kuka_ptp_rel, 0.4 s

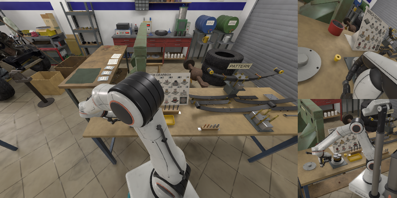R joints -32 17 114 -62 75 104, 532 139 63, 0 1 -100, 36 -93 -1, 1, tips 24 50 155, 26 81 157, 9 63 94, -14 59 84, -31 57 76. Torso joints 508. Base. Camera 16 123 720, 66 -31 -69, -42 -91 0

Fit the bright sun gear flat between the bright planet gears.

PTP_REL {A1 6.90, A2 -8.99, A3 6.48, A4 -1.31, A5 -3.12, A6 -6.47}
GRIP(0.2)
SET_thumb({thumb_x 0.3, thumb_y 2.0, thumb_z -1.1})
SET_index({index_x 0.3, index_y -2.1, index_z -1.0})
SET_middle({middle_x 0.0, middle_y 1.2, middle_z -4.7})
SET_ring({ring_x 0.1, ring_y 0.7, ring_z -2.8})
SET_little({little_x -0.4, little_y 1.3, little_z -3.6})
